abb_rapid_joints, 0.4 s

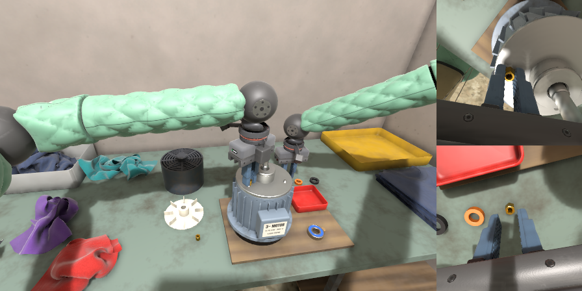R joints -39 121 14 111 105 -56 44, 668 -524 49, 0 0 -100, 22 97 0, 23. L joints 95 2 -84 107 96 -94 -59, 526 -270 211, 0 0 -100, 27 -96 0, 12. Torso joints 624. Camera 147 -39 567, 81 -31 -50, -36 -93 0
T_ROB_R: MoveAbsJ [-38.6,121.2,14.1,110.8,105.0,-55.9,43.7], vmax, fine, tool0;
T_ROB_R: g_MoveTo 23.0;
T_ROB_L: MoveAbsJ [95.3,2.2,-84.5,106.8,96.2,-93.9,-59.0], vmax, fine, tool0;
T_ROB_L: g_MoveTo 12.0;
Set_torso [623.7];

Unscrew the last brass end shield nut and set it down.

T_ROB_R: MoveAbsJ [-38.4,121.2,14.1,110.8,105.0,-56.0,43.6], vmax, fine, tool0;
T_ROB_L: MoveAbsJ [97.2,2.3,-86.0,106.8,97.8,-91.9,-7.3], vmax, fine, tool0;
T_ROB_L: g_MoveTo 0.0;
Set_torso [622.3];
